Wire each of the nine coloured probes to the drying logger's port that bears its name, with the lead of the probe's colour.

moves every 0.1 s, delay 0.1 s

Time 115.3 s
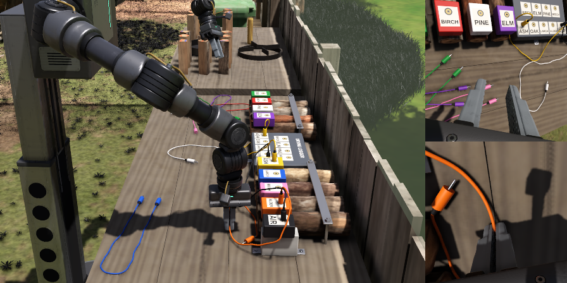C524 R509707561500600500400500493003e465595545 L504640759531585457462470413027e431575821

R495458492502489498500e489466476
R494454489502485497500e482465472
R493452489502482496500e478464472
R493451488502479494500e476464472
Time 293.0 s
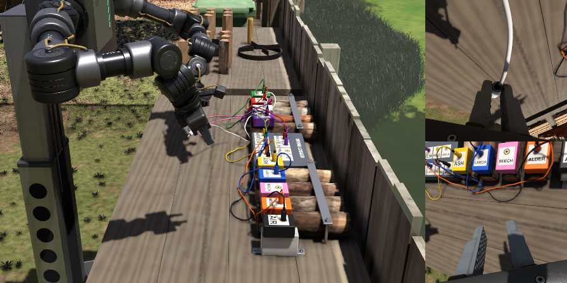C524 R495640564534585540530530410026e417580509 L483678665504586449563458434012e481609762

L523485500509510474500
L523486500511510474500
L524487500512510475500
L525488501514509476500
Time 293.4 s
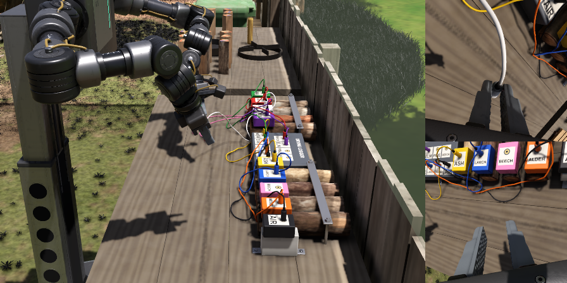C524 R495640564534585540530530410026e417580509 L492672666528586458535450421012e486601754

L526489501516508477500
L528488501517507477500
L531489501518506478500e511470453
L536491500520506479500e510462447
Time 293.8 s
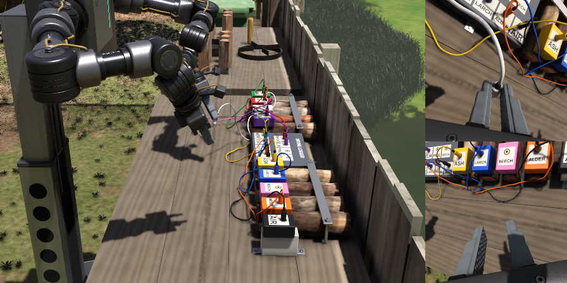C524 R495640564534585540530530410026e417580509 L503667666551581472511461408012e491592739

L542494501522504481500e507462443
L548499501522503483500e501476450
L551504502520502486500e497492463
L543508502514501491500
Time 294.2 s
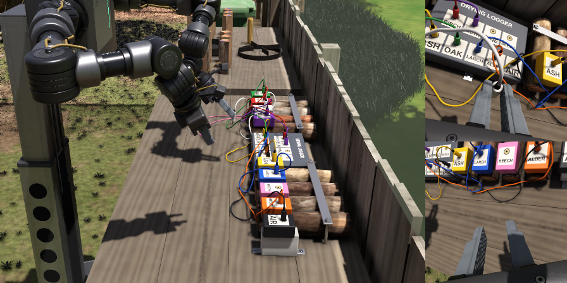C524 R495641564534585540530530410026e417580509 L521665666570571491498489401012e492582720

L530509502508500495500e499509493
L515506501e500508501
hold
L500500501
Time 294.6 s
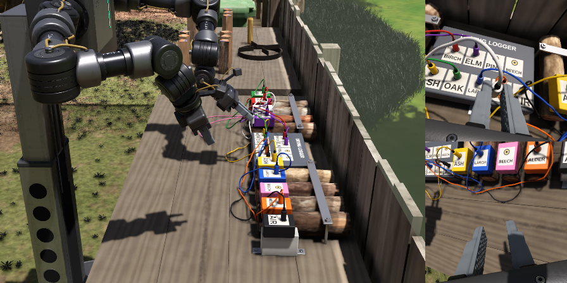C524 R496640564534585540530530410026e417580509 L532668666574567498497500400012e491585718

hold
hold
L506501500
L514500501
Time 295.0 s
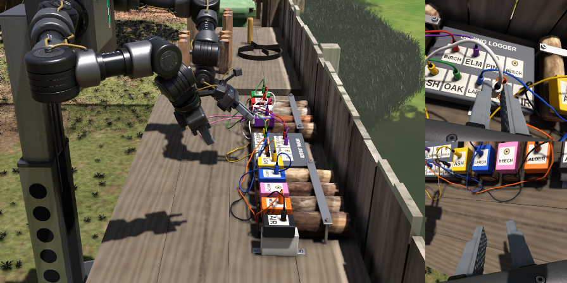C524 R495641564534585540530530410026e417580509 L532668666574567498497500400012e491585719

L526500502
L535501502
L541508501
L542517500
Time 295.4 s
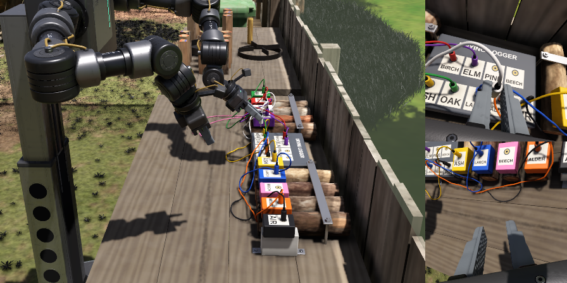C524 R495640564534585540530530410026e417580509 L543668667574567498498500400012e491584720

L536528498
L529534497
L522533496
L518529497e491530489
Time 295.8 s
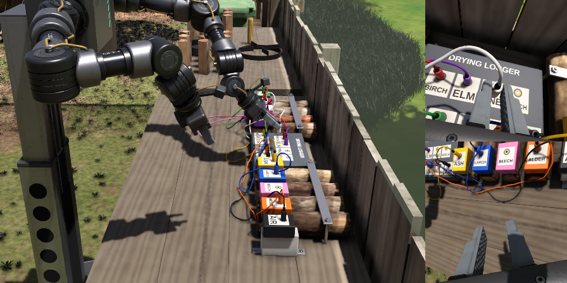C524 R495640564534585540530530410026e417580509 L557680666574567498498500400012e489593714

L513522498
L509517499
L504510499
L501507500e497508500
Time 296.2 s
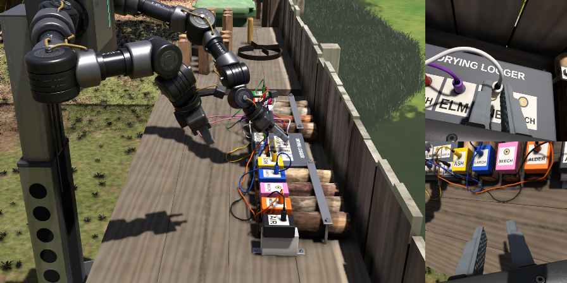C524 R495640564534585540530530410026e417580509 L562688665574567498497500400012e486601711

L499504499e498507503
L499503500e499507503
L500504501
L500506501
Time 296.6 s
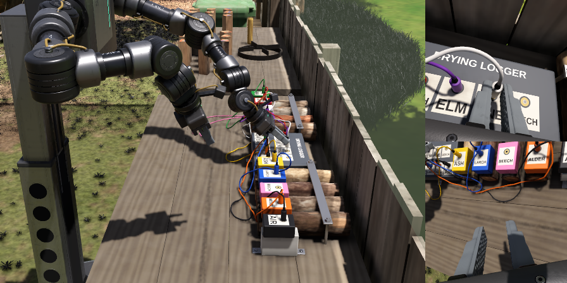C524 R495641564534585540530530410026e417580509 L562690665574567498497500400012e486604712

L500506500
L499507500
hold
hold
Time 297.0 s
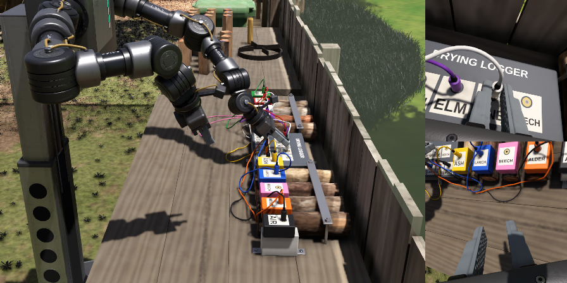C524 R495640564535585540530530410026e417580509 L562691665575566498497500400012e485605711

hold
L499508501
L499511501
L499513501
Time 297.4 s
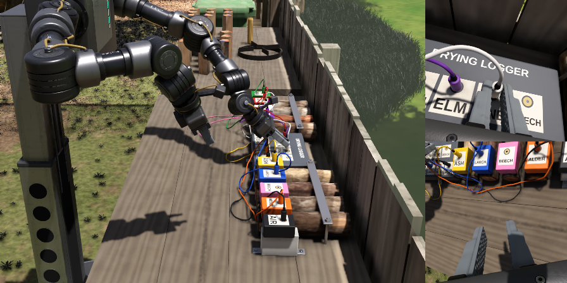C524 R495640564535585540530530410026e417580509 L562692665575566498497499400012e485606711

L499514501
L499517500
L499519500
hold
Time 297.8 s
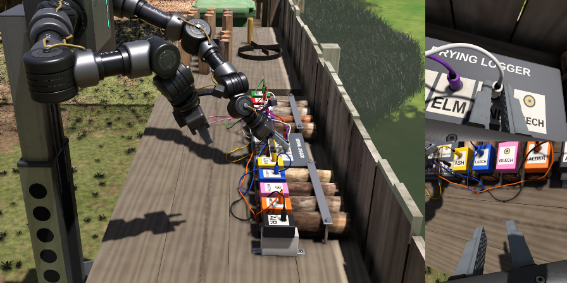C524 R495640564535585540530530410026e417580509 L563693665576565498498500400013e483608709

L498516501
L498513501e498508503
L498509501e499505506
L498506501e500502505
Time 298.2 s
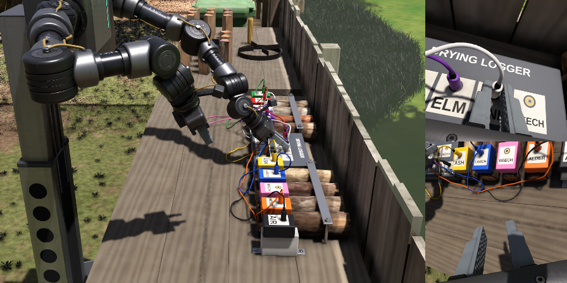C524 R495640564535585540530530410026e417580509 L563694665576565498498500400012e484609711

L498503501
L498502501
hold
hold
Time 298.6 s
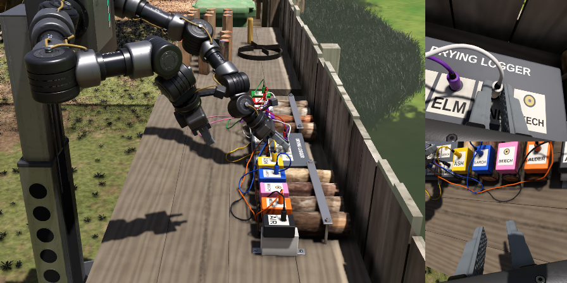C524 R495641564534585540530530410026e417580509 L563694665575566498497500400012e484608712

L500500500500500500500
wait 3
L500500501500500500514
hold
hold
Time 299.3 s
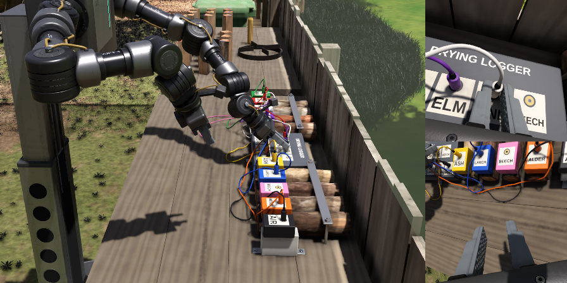C524 R495640564534585540530530410026e417580509 L563694665575566498497500400012e484608712

hold
hold
L499500500500500501500e499504505
Le498510510
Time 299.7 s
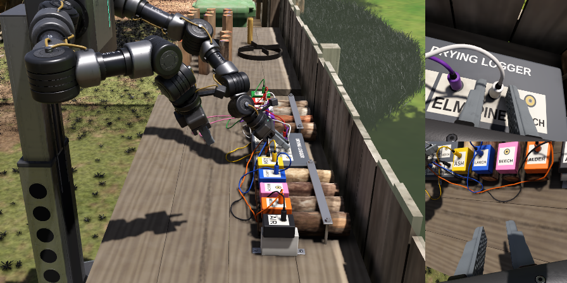C524 R495640564534585540530530410026e417580509 L563694665575566498497500400026e484609712

L500500500500500501500e496515513
Le495517513
Le494517513
Le493517511
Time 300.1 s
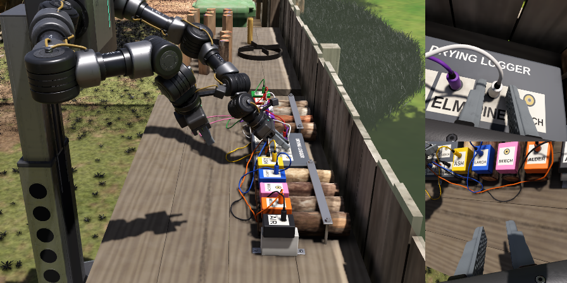C524 R495640564534585540530530410026e417580509 L563694665574567498497500400026e482615717

Le492518510
Le491518509
Le490518507
Le489518506
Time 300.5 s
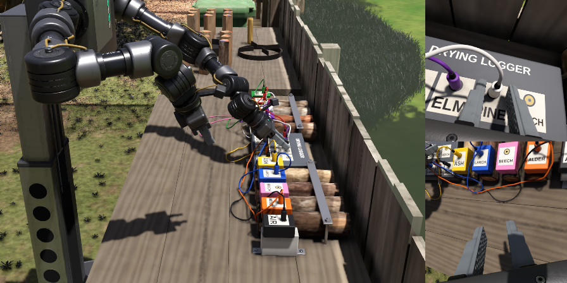C524 R495640564534585540530530410026e417580509 L562694665574567498497500400026e479622721

Le488518504
L500500500e488518502
L500499500e488517501
L497498500e491513503
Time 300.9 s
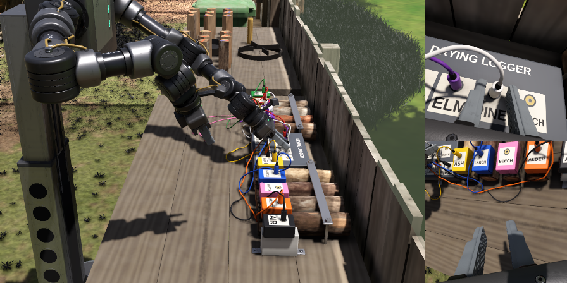C524 R495640564534585540530530410026e417580509 L563694665574568498497500400026e474630721

L493496500
L488491501
L485486501
L482479502
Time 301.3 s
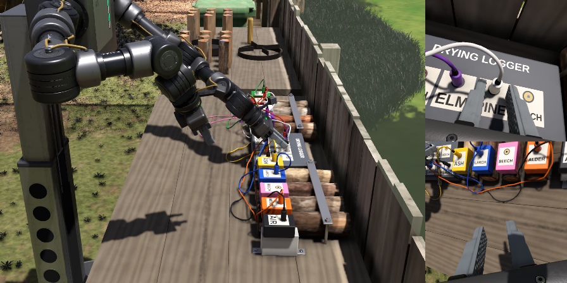C524 R495640564534585540530530410026e417580509 L559691665574567498497500400026e472632726

L480471501
L479461501499500502500
L478454503498501505500
L475452514496500507500
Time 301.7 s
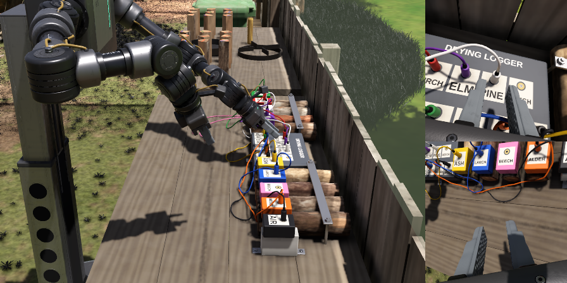C524 R495640564534585540530530410026e417580509 L551678666573569497497499400026e471634735

L470458528495499507500
L466469544494496505500
L464482554494493502500
L464490559496488499500
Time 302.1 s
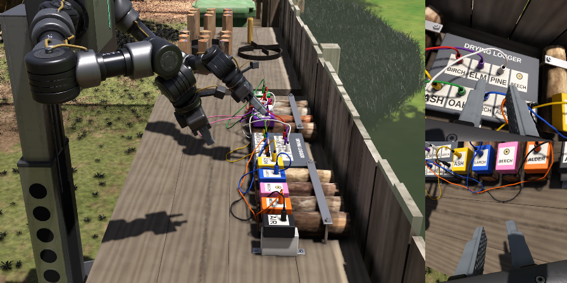C524 R495641564534585540530530410026e417580509 L538663678567574493500491400026e455649738

L463493560500484497500
L463493560504481495500
L463494559508481495500
L465494556509484495500e489492547
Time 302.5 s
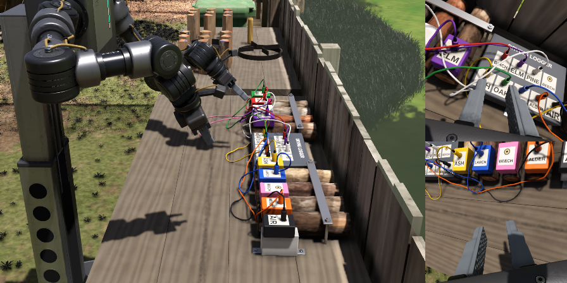C524 R495640564534585540530530410026e417580509 L523659702571570509521491403026e444654754

L467494551508487497500e486493542
L474495541506491498500e485495532
L482497528503495499500
L490499515
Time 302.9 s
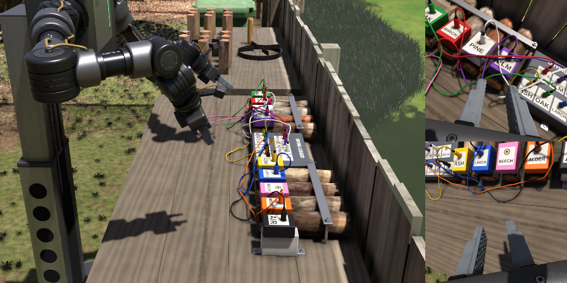C524 R495640564534585540530530410026e417580509 L511657721571565526535499406026e438652767

hold
hold
hold
hold
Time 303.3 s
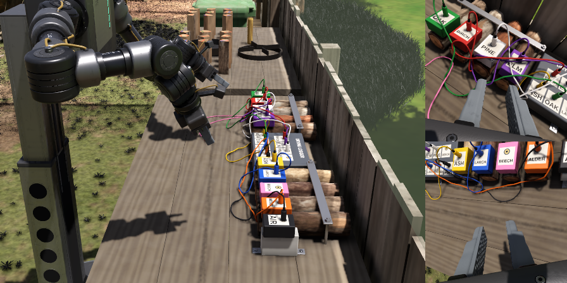C524 R495641564534585540530530410026e417580509 L510657723571565527536500407026e437652768

L503500496496499498500
L506499490491499495500
L510498482485499492500
L512499476479498491500
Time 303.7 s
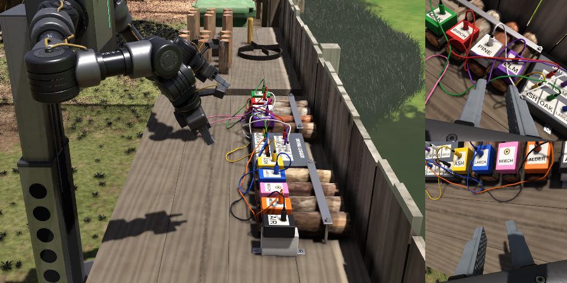C524 R495640564534585540530530410026e417580509 L511657720574563523537491408026e439650770

L512500473474498492500
L509503473471498494500
L504506475470498498500
L500509477470497501500
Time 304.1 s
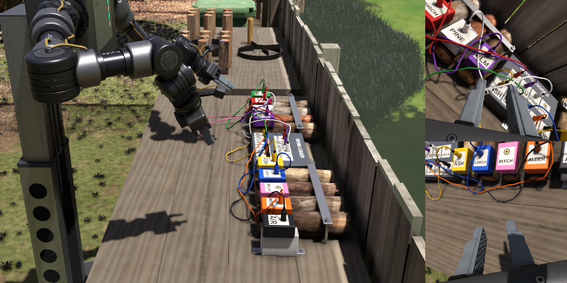C524 R495640564534585540530530410026e417580509 L516657710580560503537455419026e445643775

L496513480471496505500e489502506
L495513484472495508500e466532483
L492515489476495510500e458547461
L491512495481494510500e476531462
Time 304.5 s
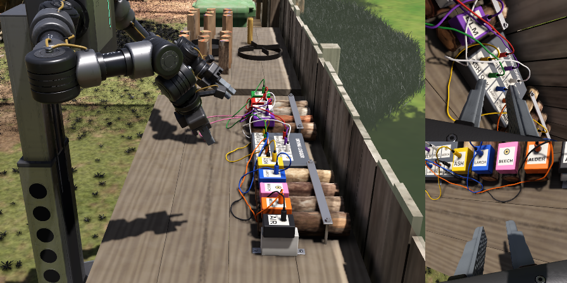C524 R496641564534585540530530410026e417580509 L515662702576563484546431445026e437651770

L491513498484494510500e490516474
L490516500483492513500e506499497
L487520502481490517500e517484518
L484521507482488520500e523474533
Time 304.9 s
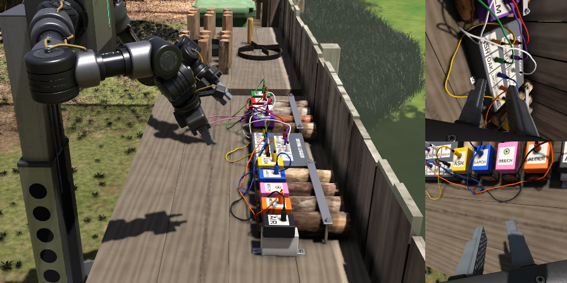C524 R495641564534585540530530410026e417580509 L510667701567569474562428468026e437652767

L482521510483486521500e521470537
L481520514485485522500e519467537
L480518515487484522500e516466535
L480517518489482522500e515464533
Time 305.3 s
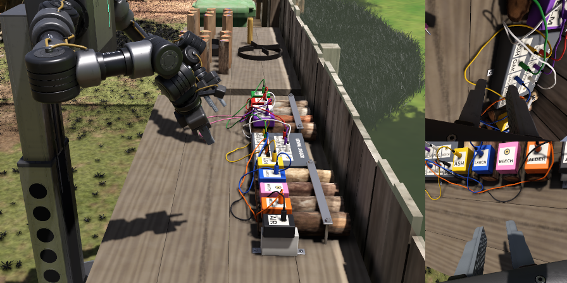C524 R495640564534585540530530410026e417580509 L503676705552580468583445498026e444640781

L480516519490481522500e513465530
L479515522491480522500e512465527
L478513523493480522500e511466524
L479511523495480520500e509468520
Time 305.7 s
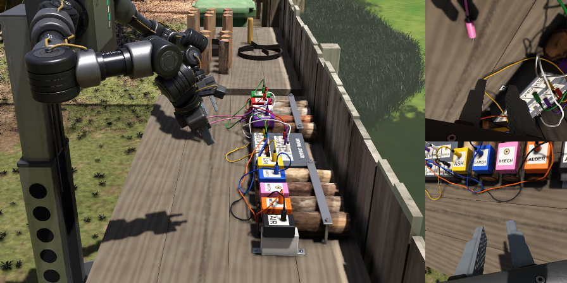C524 R495641564534585540530530410026e417580509 L495682713535588469592473528026e448626792

L481509522496480519500e505475515
L484506518497484515500e500486509
L488504513499488511500e500491507
L493502507499494506500e502492503
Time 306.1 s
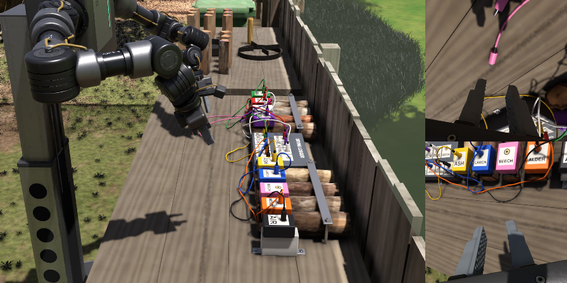C524 R495640564534585540530530410026e417580509 L487685721521593471586497551026e449619797

hold
L500500500500500501500
hold
hold
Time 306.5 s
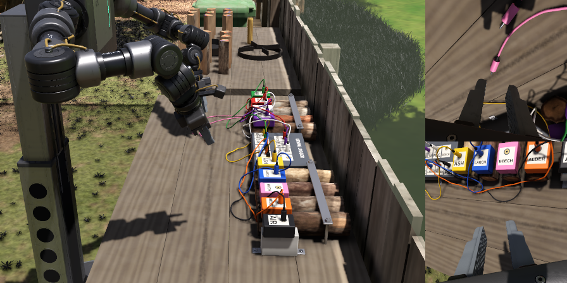C524 R495640564534585540530530410026e417580509 L486686722518594471584500554026e450618797

L501506499498500498500
L502513496495501497500
L503520493490502494500
L504525491485503491500
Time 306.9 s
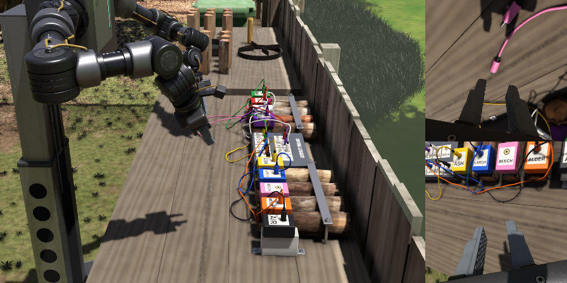C524 R495641564534585540530530410026e417580509 L487689721520592467585500553026e444621799

L505530491481503489500
L506531492480503488500
L507530491486502490500
L507528491492501493500
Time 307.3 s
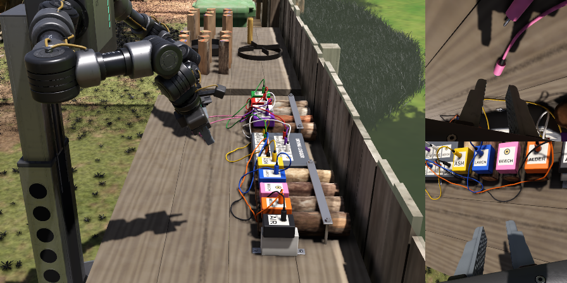C524 R495640564534585540530530410026e417580509 L489701717530578445587501549026e430629801

L505523492
L502517495
L501510498
L500505500500500500473
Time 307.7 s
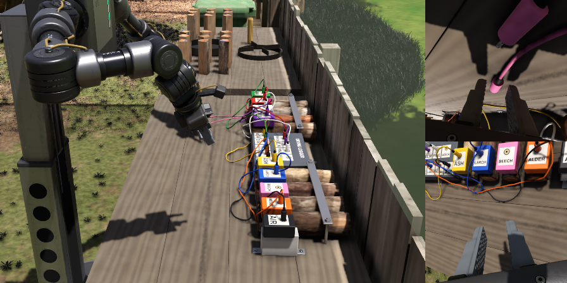C524 R496641564534585540530530410026e417580509 L491709714533575442587500549026e429634798

L500503501
L500501500
hold
hold
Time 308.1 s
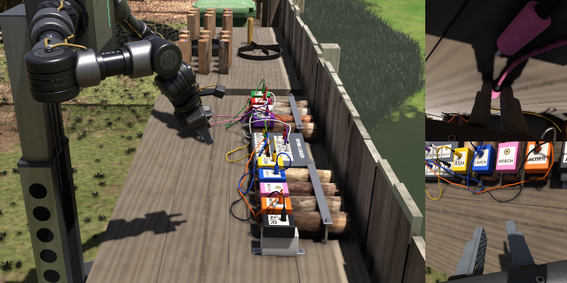C524 R495640564535585540530530410026e417580509 L491710715533574442587500549012e428634798

hold
hold
Le506495502
Le511490504
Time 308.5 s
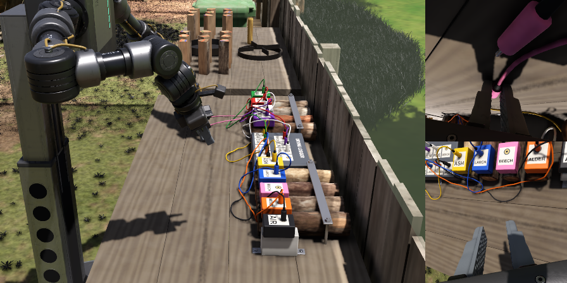C524 R495640564534585540530530410026e417580509 L491710714533574442587500549012e429634798

Le513487504
Le513487504
R500500498 L500500499e512489503
R497500492 L499498497
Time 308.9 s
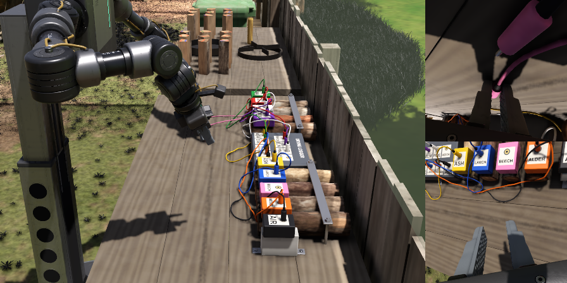C524 R495641564534585540530530410026e416580509 L491710714533574442587500549012e434629799

R494500482501501500500 L498494493
R489500468503502501500 L497489486
R485500456504504501500 L495484478
R482499447506505502500 L493481468499501500500
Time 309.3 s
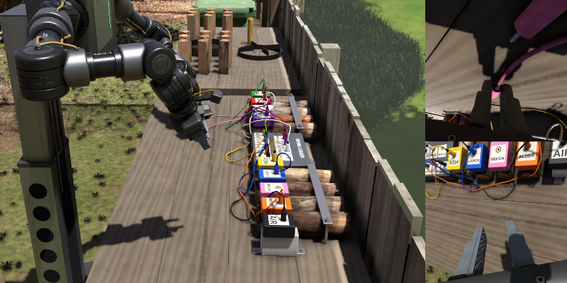C524 R492640552535584542527534410026e408577508 L490707709532575442587500549012e436629799

R480500442507507503500 L492481458499502500500
R480500440508507503500 L492487450498503499500
R480501441507507503500 L493492446498503499500
R482501445505505502500 L492495444498504500500
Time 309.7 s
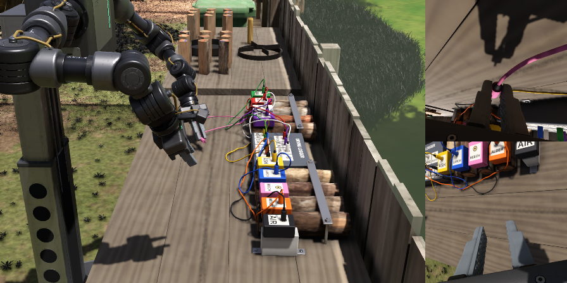C524 R483640529536581547517544412026e398574507 L486701690531573439589500546012e441635790

R484500453503504501500 L492495444498505500500
R488500464502502501500 L492495444497505500500
R492500477 L492495445497505499500e515515461
R496500489 L492496444497506499500e515513460
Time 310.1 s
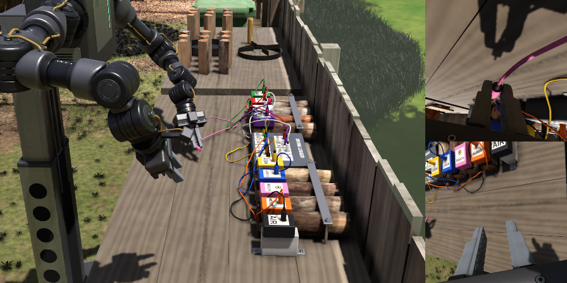C524 R478640513536579549514547413026e397573507 L483699668527571435592501540012e447642775

L492496444496507499500e514512458
L492495444496507499500e512512457
L491495444496507499500e511510456
L491495444496507499500e510508455
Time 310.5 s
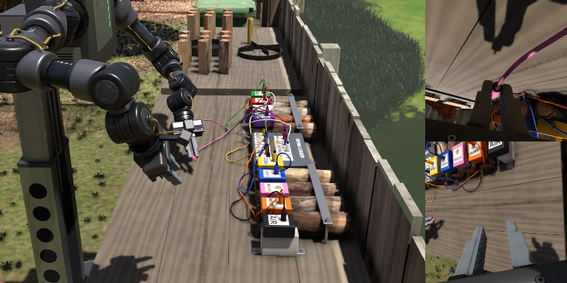C524 R478640512536580549514547413026e397574507 L480697645521567429595502530012e452647757

L492495444495507499500
L493495445495507498500
L492494444496507498500
L492492444496506499500
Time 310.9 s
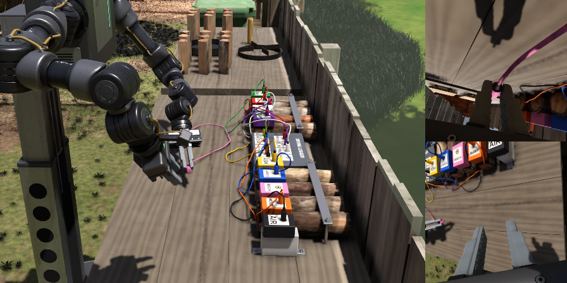C524 R478640512536580549514547413026e397574507 L477696622515562423598501520012e455649738

L493488445496505499500e507495452
L494483448497505499500
L495478448497505499500
L495476449497504499500
